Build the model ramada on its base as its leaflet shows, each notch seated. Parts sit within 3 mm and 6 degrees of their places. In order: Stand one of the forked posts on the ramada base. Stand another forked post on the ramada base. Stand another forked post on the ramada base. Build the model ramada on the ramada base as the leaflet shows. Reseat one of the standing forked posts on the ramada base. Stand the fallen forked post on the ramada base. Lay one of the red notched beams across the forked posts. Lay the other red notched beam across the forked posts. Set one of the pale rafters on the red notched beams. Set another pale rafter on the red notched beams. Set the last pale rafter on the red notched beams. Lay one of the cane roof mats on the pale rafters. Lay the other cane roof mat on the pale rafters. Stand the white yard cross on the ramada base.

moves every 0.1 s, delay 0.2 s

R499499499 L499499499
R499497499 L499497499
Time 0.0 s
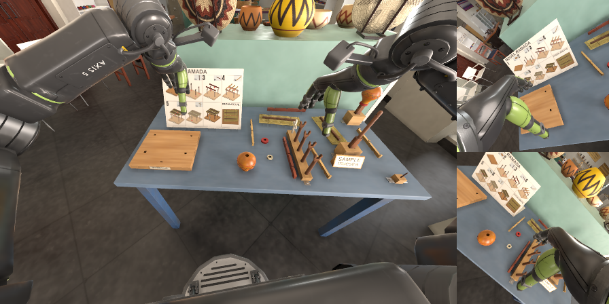C548 R559560335500600500486500599096t515488623i521606624m504606625r487607622l472604602e624547284 L469559355500600499514499401096t515512623i521394624m504394625r487393622l472396602e410536295 E492548

R499491499e500492500 L499491498e500492500
R499483498e500484500 L499483498e500484500
R499476498e500479501 L499476499e501479500
R499474499e499479502 L499474499e502478500
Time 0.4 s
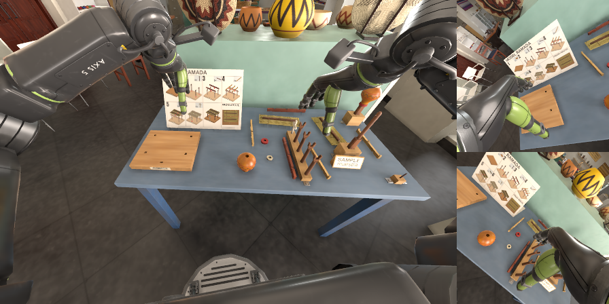C548 R559559335500600500486500599096t515488623i521606624m504606625r487607622l472604602e623548284 L469559355500600499514499401096t515512623i521394624m504394625r487393622l472396602e410537295 E492548

R499478499e499481502 L499478499e501480500
R499479499e500481501 L499480499e500481500
R499479499e500480500 L499480499e500481500
R499481498e500482500 L499481498e500482500
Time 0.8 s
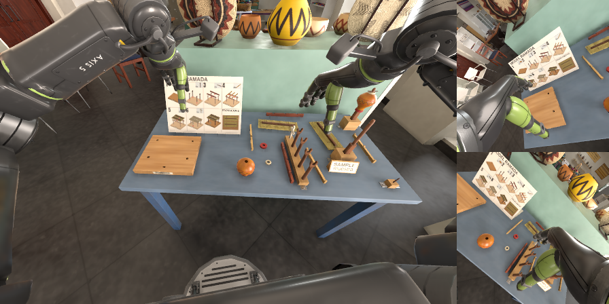C548 R559558335500600500486500599096t515488623i521606624m504606625r487607622l472604602e623547284 L469557355500600499514499401096t515512623i521394624m504394625r487393622l472396602e410536295 E492548

R499482498e500483500 L499482498e500483501
R499478499e500480500 L499479498e500480501
R499477499e500478500 L500477499e501478500
R499480499e500481500 L499480499e501481500
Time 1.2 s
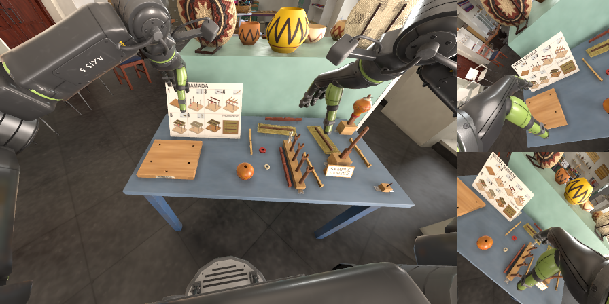C548 R559558335500600500486500599096t515488623i521606624m504606625r487607622l472604602e623548284 L469558355500600499514499401096t515512623i521394624m504394625r487393622l472396602e410537295 E492548

R499486498e501485499 L499486498e499486501
R499493498e502490498 Le499492501
L499498499
hold
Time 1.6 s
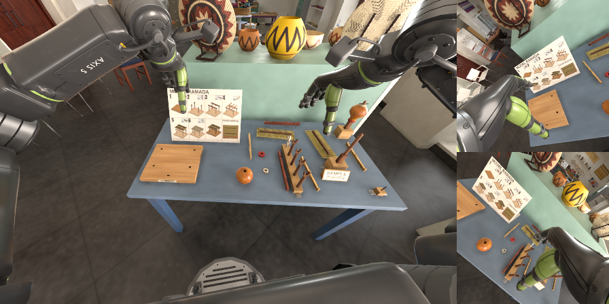C548 R559559335500600500486500599096t515488623i521606624m504606625r487607622l472604602e623547284 L470559355500600499514499401096t515512623i521394624m504394625r487393622l472396602e410537295 E492548

hold
hold
R504490499500504500500
R511485500500509500500
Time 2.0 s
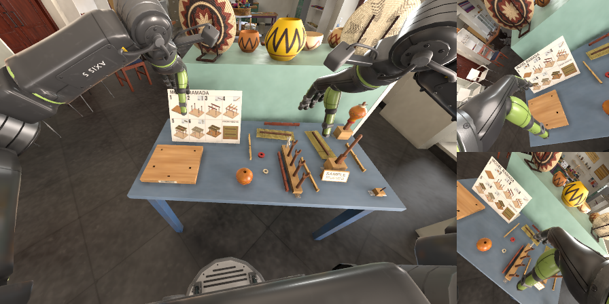C548 R559560335500600500486500599096t515488623i521606624m504606625r487607622l472604602e624547283 L469559355500600499514499401096t515512623i521394624m504394625r487393622l472396602e410536295 E492548

R522493501500514500500
R533506502500517500500
R538515502500518499500
R536519501500518499500
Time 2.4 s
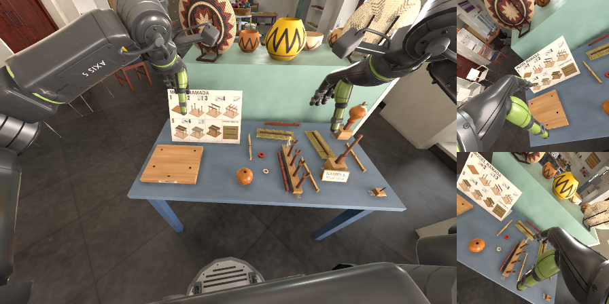C548 R567557336500600500502500600096t515488623i521606624m504606625r487607622l472604602e625546282 L470559355500600499514499401096t515512623i521394624m504394625r487393622l472396602e410536295 E492548

R534522502500518500500
R532523502500518500500
R532524502501519499500
R532524502501519499500
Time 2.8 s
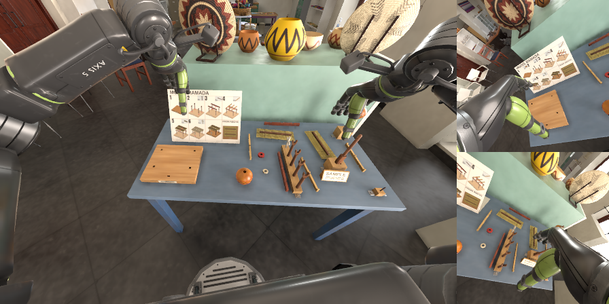C548 R583567337500600500530500595096t515488623i521606624m504606625r487607622l472604602e629549272 L469559355500600499514499401096t515512623i521394624m504394625r487393622l472396602e409536295 E492548

R532524502500518500500
R532525502500518500500
R532524502500518500500
R533524501500518499500
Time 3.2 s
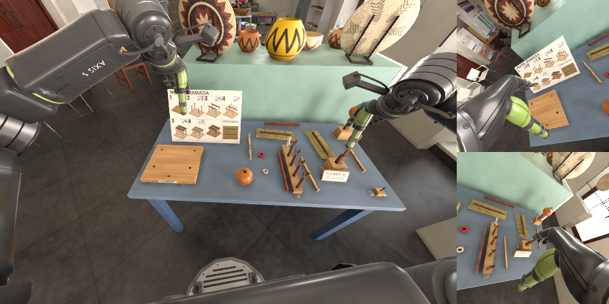C548 R596577338500600500553500585096t515488623i521606624m504606625r487607622l472604602e632551264 L469559355500600499514499401096t515512623i521394624m504394625r487393622l472396602e409536295 E492548

R532524502500519499500
R532524502500519500500
R532524502500518500500
R532524501500518499500
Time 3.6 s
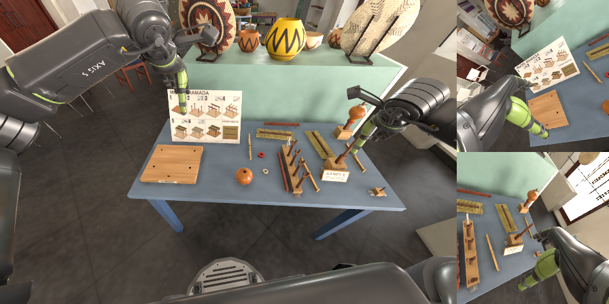C548 R613590340500600500577500564096t515488623i521606624m504606625r487607622l472604602e633552260 L469559355500600499514499401096t515512623i521394624m504394625r487393622l472396602e409536295 E492548

R532524502501518499500
R532524502501518500500
R532524502500518500500
R531523502500518499500
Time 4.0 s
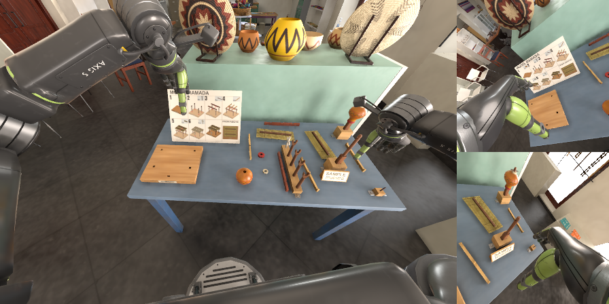C548 R628601341500600500591500541096t515488623i521606624m504606625r487607622l472604602e633553260 L469559355500600499514499401096t515512623i521394624m504394625r487393622l472396602e409536295 E492548

R525518501500515499500
R517512500500510500500
R509506499500505500500
hold
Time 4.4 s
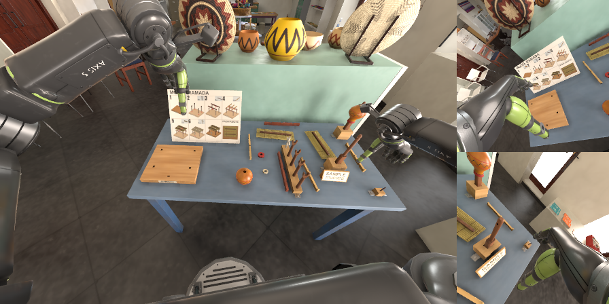C548 R640610342500600500598500517096t515488623i521606624m504606625r487607622l472604602e632555263 L469559355500600499514499401096t515512623i521394624m504394625r487393622l472396602e409536295 E492548

R499498499501500499500
hold
hold
hold
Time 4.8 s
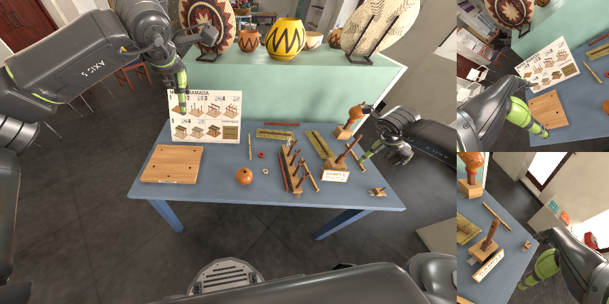C548 R642612342500600500599500515096t515488623i521606624m504606625r487607622l472604602e632555264 L469559355500600499514499401096t515512623i521394624m504394625r487393622l472396602e409536295 E492548

hold
R498497498
hold
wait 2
Rm500499500
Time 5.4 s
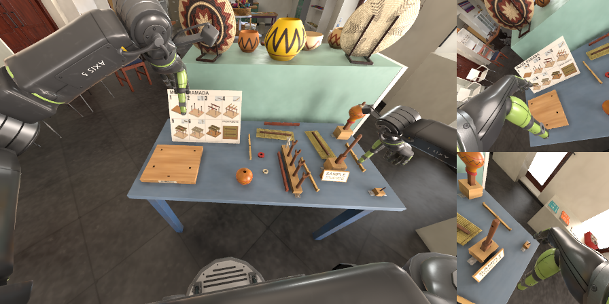C548 R642611342500600500599500515096t515488623i521606624m504606625r487607622l472604602e632555264 L469559355500600499514499401096t515512623i521394624m504394625r487393622l472396602e409536295 E492548

Ri498500500m500485500r500492501l500499501
Ri496500500m500453485r500462496l502480507
Ri495500500m501445465r502437471l505448498
Rm502458453r502446450l507437471
Ri498500500m502482464r502473451l505458452
Rr501495473l502486464
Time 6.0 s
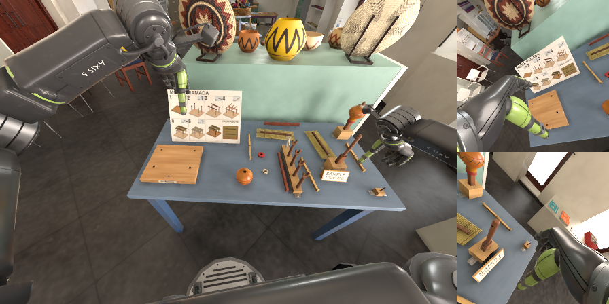C548 R642611342500600500599500515080t515488623i517606624m504561611r487566616l474580609e632555264 L469559355500600499514499401096t515512623i521394624m504394625r487393622l472396602e409536295 E492548

Rl500501482
Rr500501497l500501496
Rl500501497 B501502499
Rl501500498 B504509497
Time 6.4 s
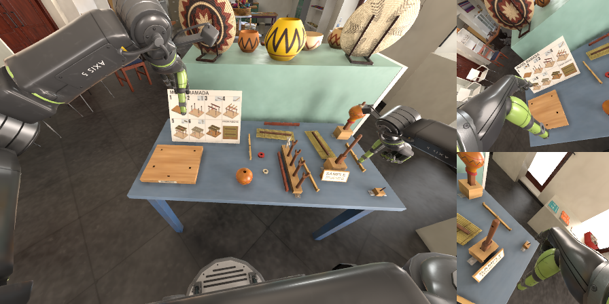C548 R642611342500600500599500515072t515488623i516605624m506543575r490540568l478538563e632555264 L469559355500600499514499401096t515512623i521394624m504394625r487393622l472396602e409536295 E492548

B508520493
B512530489
B515539485
B519546483
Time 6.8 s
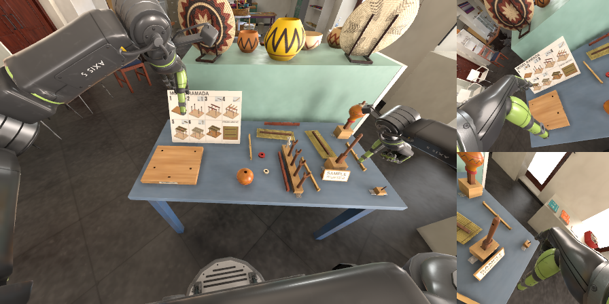C548 R641612342500600500599500515072t515488623i516606624m506543575r490540566l479539560e630555264 L468559355499600499514500401096t515512623i521394624m504394625r487393622l472396602e406537295 E492548

B522552480
B523557479
B524560478
R499498498 B525560477
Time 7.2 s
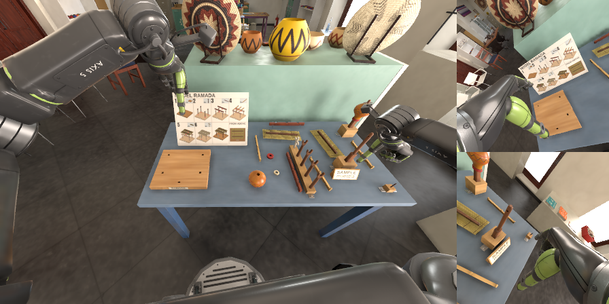C548 R641611342500600500599499515072t515488623i516606624m506543575r490540566l479539560e629555264 L468559355500600499514499401096t515512623i521394624m504394625r487393622l472396602e406537297 E492548

B525560477
B524558478
B522553480
B519547483
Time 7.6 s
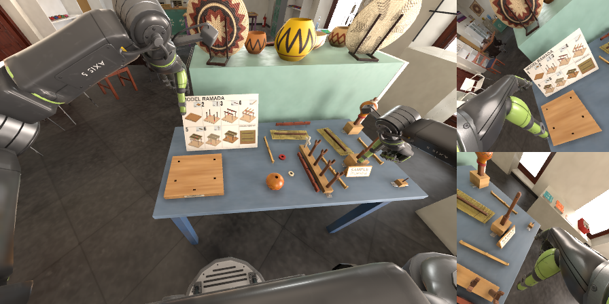C548 R642611342500600500599500515072t515488623i516606624m506543575r490540566l479539560e632555264 L469559355500600499514499401096t515512623i521394624m504394625r487393622l472396602e409536295 E492548

B516540485
B513532488
B509522492
B505512496
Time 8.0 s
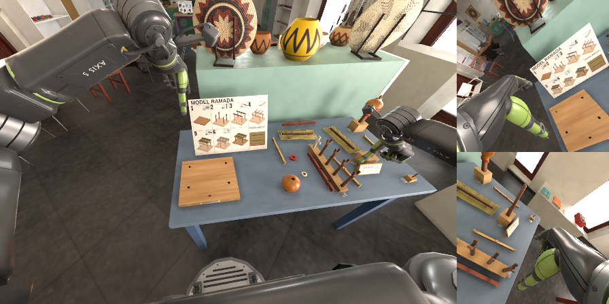C548 R642611342501600500599499515072t515488623i516606624m506543575r490540566l479539560e633555263 L470559355500600499514499401096t515512623i521394624m504394625r487393622l472396602e411536295 E492548

hold
hold
hold
hold
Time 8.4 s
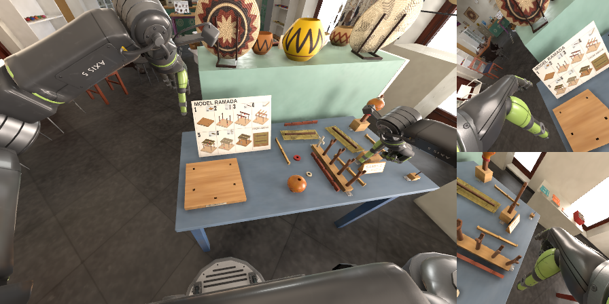C548 R642611342501600500599499515072t515488623i516606624m506543575r490540566l479539560e634555263 L470559354500600499514499401096t515512623i521394624m504394625r487393622l472396602e411536295 E492548

hold
hold
hold
hold
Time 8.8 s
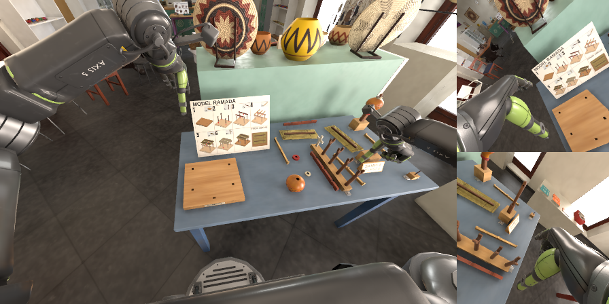C548 R642611342500600500599500515072t515488623i516606624m506543575r490540566l479539560e632555264 L469559355500600499514499401096t515512623i521394624m504394625r487393622l472396602e409536295 E492548

hold
hold
R497511499t500510501i500490501
R495521499t500512501i500489501
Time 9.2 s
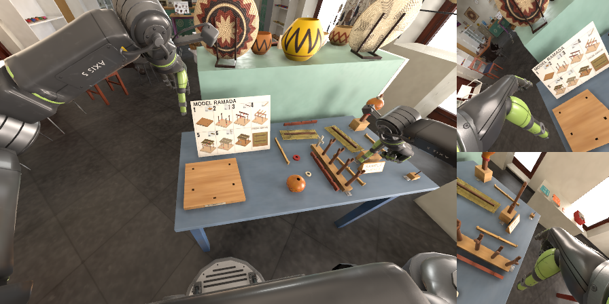C548 R642611342500600500599500515072t515488623i516606624m506543575r490540566l479539560e632555263 L469559355500600499514499401096t515512623i521394624m504394625r487393622l472396602e409536295 E492548

R496518499t500514501i500486501
R497509499t500512500i500487500
R498503498t500513500i500486500
R499500498t500513500i500488500
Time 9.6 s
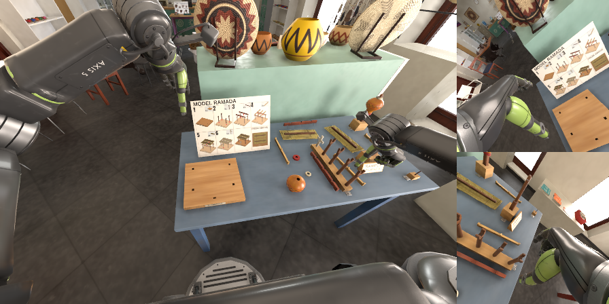C548 R641618342500600500599500515054t515500624i516594625m506543575r490540566l479539560e632556265 L469559355500600499514499401096t515512623i521394624m504394625r487393622l472396602e409536295 E492548

Rt500512500i500489500
Rt500509500i500495500
Rt500502500i500496500
Rt500502500
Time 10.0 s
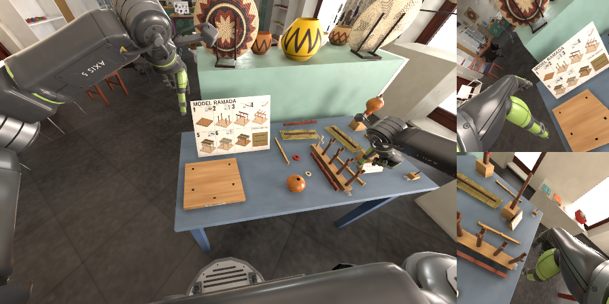C548 R640619342500600500599500515030t515515624i516577625m506543575r490540566l479539560e632556265 L469559355500600499514499401096t515512623i521394624m504394625r487393622l472396602e409536295 E492548

Rt500502500i500496500m500500499
Rt501516497i501484497m500500497r500500498l500501498
R500500499t500506499i500495499m500500499r501500500l500501500
R503508499t499498500i499504500m500500501
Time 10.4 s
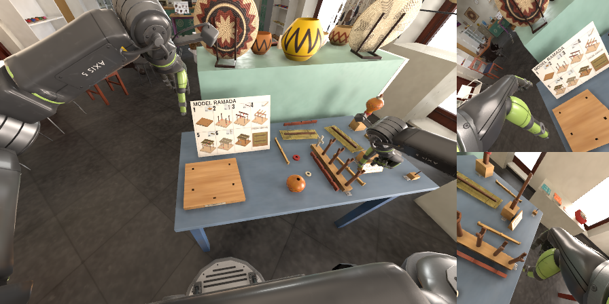C548 R640619342500600500599500515023t515520624i516572625m506543574r490540566l479539560e632556265 L469559355500600499514499401096t515512623i521394624m504394625r487393622l472396602e409536295 E492548

R505516499i499509502r500500501l500500501
R504521499500501500500t500494501
R501521499
R500515499
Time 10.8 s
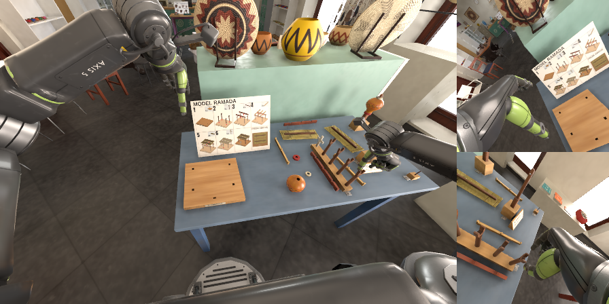C548 R642624342500600500599500515021t515522624i515572625m506543574r490540566l479540560e632557265 L469559355500600499514499401096t515512623i521394624m504394625r487393622l472396602e409536295 E492548

R499507498
R499502498
hold
hold
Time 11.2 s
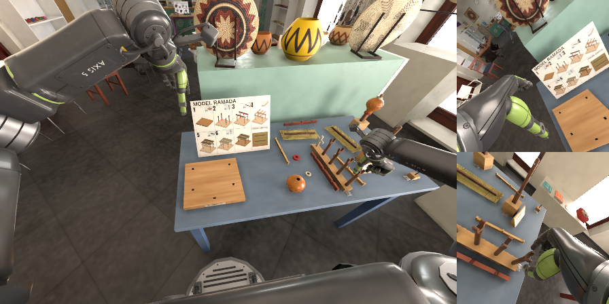C548 R642631342500600500599500514023t515520624i515573626m506543574r490540566l478540560e631559267 L469559355500600499514499401096t515512623i521394624m504394625r487393622l472396602e409536295 E492548

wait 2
R499498499t500506500i500494500
hold
Ri500494500
Rt500504500i500494500
Rt500504500i500494500
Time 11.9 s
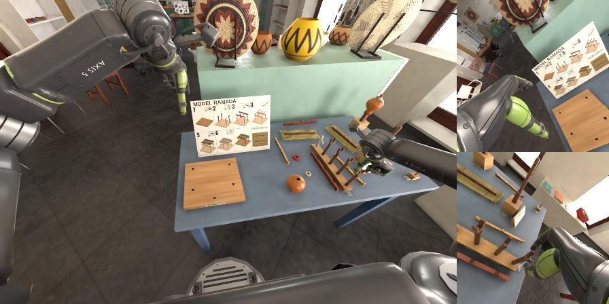C548 R643631342500600500599500514017t515524624i515569626m506543574r490540566l478540560e631559267 L469559355500600499514499401096t515512623i521394624m504394625r487393622l472396602e409536295 E492548

Rt500504500i500493500
Rt500501500i500497499
Rt500507498i501491497m500500499r500500499l501500499
Rt501514496i502486495m500500497r500500497l501500497
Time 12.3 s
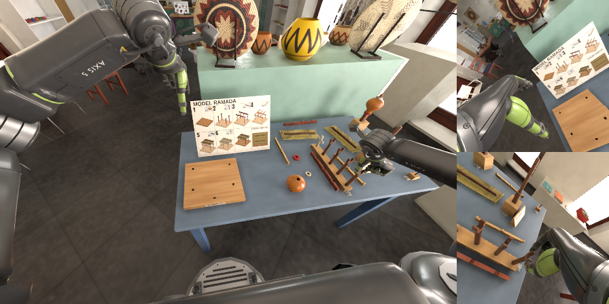C548 R642631342500600500599500514011t515527625i515564626m506543574r490540566l478540560e631559267 L469559355500600499514499401096t515512623i521394624m504394625r487393622l472396602e409536295 E492548

Rt502519494i503483494
R499496499m500500497r500500497
R499492499t501518495i503483494m500500497r500500497l500500498
R499487499m500500497l500500498
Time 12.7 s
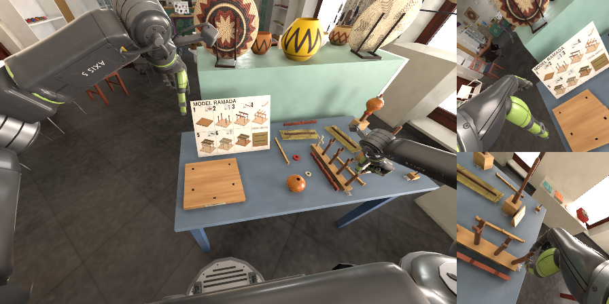C548 R643631342500600500599500514009t515528624i515562625m506543572r490540564l479540557e631559267 L469559355500600499514499401096t515512623i521394624m504394625r487393622l472396602e409536295 E492548

R499482499m500500497r500500497l500500498
R496475500500498500500m500500497r500500497l501501498
R491468501500494500500
R479466504500490500500t502517495m500500497r500501498l500501498
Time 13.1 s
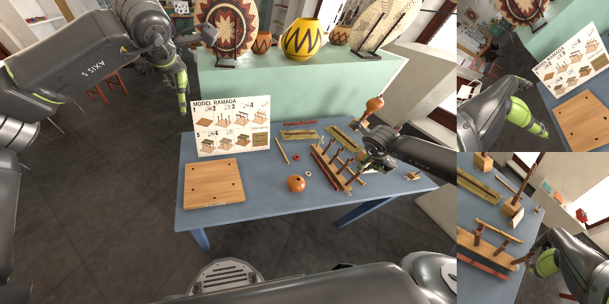C548 R642627342500600500599500514009t515529624i516562625m507544569r490540561l479540555e631558266 L469559355500600499514499401096t515512623i521394624m504394625r487393622l472396602e409536295 E492548

R465469507500486501500
R454476510500484501500m500500497r500501498l500500498
R448484511500483500500
R446491512500483500500
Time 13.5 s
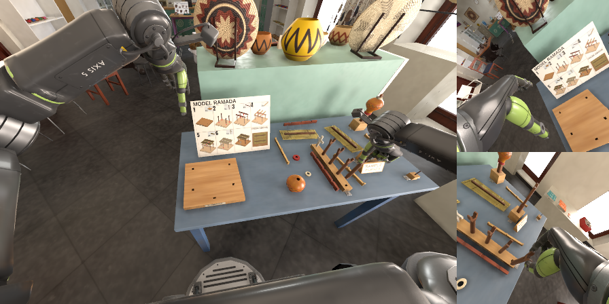C548 R633613344500600500596500528009t515529624i516562625m507544565r490541558l479541553e632556264 L469559355500600499514499401096t515512623i521394624m504394625r487393622l472396602e409536295 E492548

R445496511500483500500m500501499r499501499l500501499
R446498511500483500500
R446499511500483500500e488506526
R446499511500483500500e486506527
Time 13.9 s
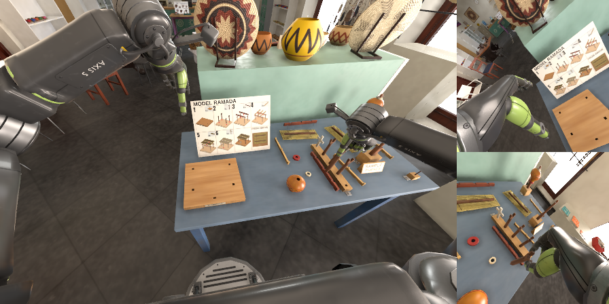C548 R610609350500600500585500552009t515529624i516562625m507544563r490541556l479541551e629558272 L469559355500600499514499401096t515512623i521394624m504394625r487393622l472396602e409536295 E492548

R445499511500483500500e484507528
R445500511500483501500e481508529
R445499512501483501500e479508529
R445499511501483500500e479506528
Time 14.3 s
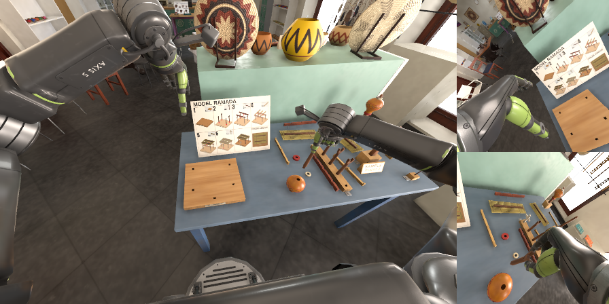C548 R587609355501600499569500572010t515529624i516562625m507545563r490542556l478542551e623562283 L469559355500600499514499401096t515512623i521394624m504394625r487393622l472396602e409537295 E492548

R446499510500483500500
R446498511500484500500
R445499512500484501500
R445499511501483501500
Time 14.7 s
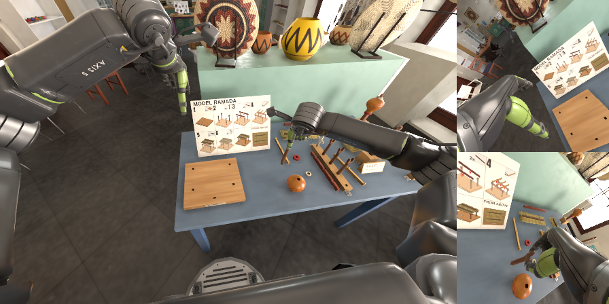C548 R563609361500600500548500588010t515529624i516562625m507545563r490542556l478542551e614564296 L469559355500600499514499401096t515512623i521394624m504394625r487393622l472396602e410536295 E492548

R445499511501483500500
R446499511501483500500
R446500511500483500500
R446503511500483500500
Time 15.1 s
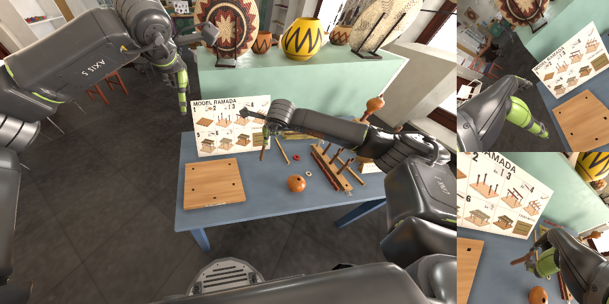C548 R539609366500600500524500597010t515529624i516562625m507545563r490542556l478542551e600566307 L470559355500600499514499401096t515512623i521394624m504394625r487393622l472396602e410536295 E492548

R446506511501483501500
R454509509501485501500
R466512506501489501500
R479512503501493501500
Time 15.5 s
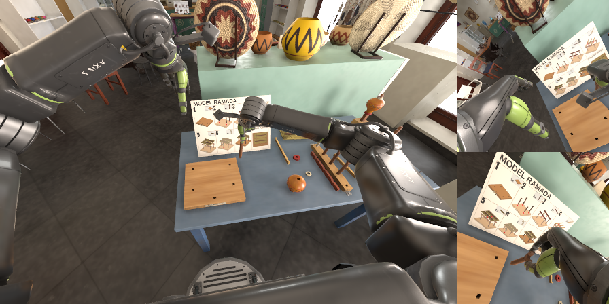C548 R515611372500600499498501600010t515529624i516562625m507545563r490542556l478542551e585567315 L470559354500600499514499401096t515512623i521394624m504394625r487393622l472396602e410536295 E492548

R491510501
R498506500
R500502499500500500500
Rt503518495r500501500
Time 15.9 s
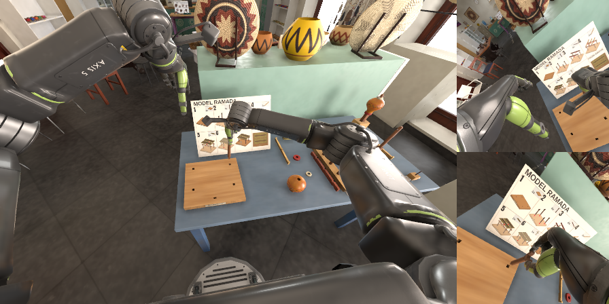C548 R505616374500600500486500599010t515529624i516562625m507545563r490542556l478542551e577569317 L470559354500600499514499401096t515512623i521394624m504394625r487393622l472396602e410536294 E492548

hold
hold
hold
hold
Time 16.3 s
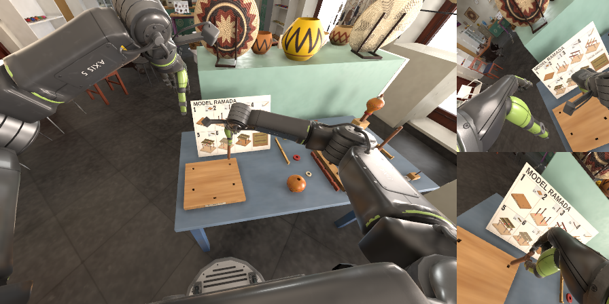C548 R504617374500600500486500599010t516529624i516562625m507545563r490542556l478542551e577569317 L470559354500600499514499401096t515512623i521394624m504394625r487393622l472396602e410536295 E492548

R502498499
hold
hold
hold
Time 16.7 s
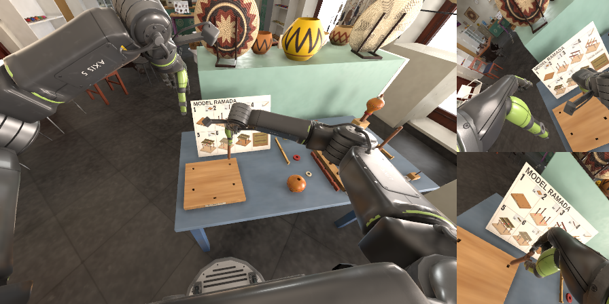C548 R505617375500600500486500599009t516529624i516562625m507545563r490543556l478542551e577569317 L470559354500600499514499401096t515512623i521394624m504394625r487393622l472396602e410536295 E492548

Rl501499502
hold
hold
Rl501499501
hold
Rl501499501
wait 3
R501505498500499500500
R502510497499498500500
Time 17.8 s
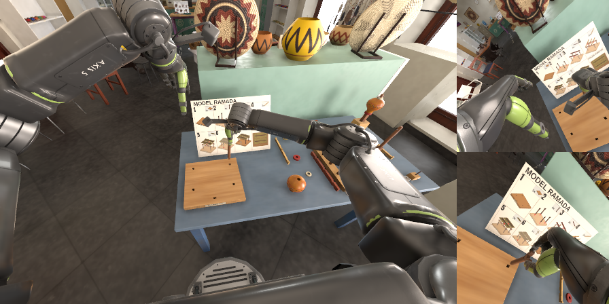C548 R505617375500600500486500599009t516529624i516562625m507545563r490543556l479540553e577569317 L470559354500600499514499401096t515512623i521394624m504394625r487393622l472396602e410536295 E492548

R502512497499498500500
R502512498
R501510499500499500500
R500508499
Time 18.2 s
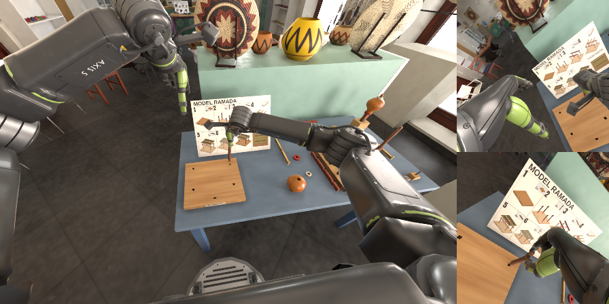C548 R505621374500600499484501599009t516529624i516562625m507545563r490543556l479540553e578571317 L470559354500600499514499401096t515512623i521394624m504394625r487393622l472396602e410536295 E492548

R500505499
R500503499
R500501499
hold
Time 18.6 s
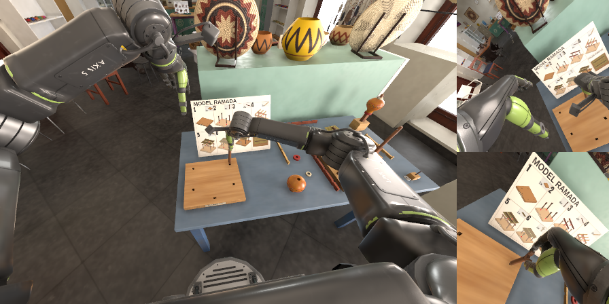C548 R506625374500600499483501599009t516529624i516562625m507545563r490543556l479540553e578573316 L470559354500600499514499401096t515512623i521394624m504394625r487393622l472396602e410536295 E492548

hold
R500500499
R500501499
R501503499
R501503499
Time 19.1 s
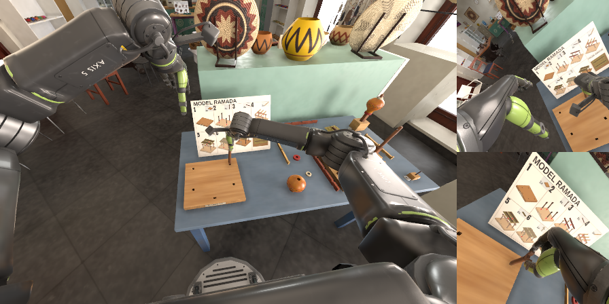C548 R506626374500600499483501599009t516529624i516562625m507545563r490543556l479540553e578573316 L470559354500600499514499401096t515512623i521394624m504394625r487393622l472396602e410536295 E492548

R500502499
R500502499
hold
hold
